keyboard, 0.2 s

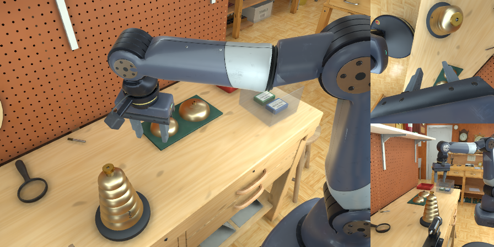R -87 453 464, 3 99 15, -97 -1 25, 52. Base. Camera 715, -2 67 74, 100 2 0

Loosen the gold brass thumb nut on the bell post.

> a41 f1 s24 k3 e4 j1 x8
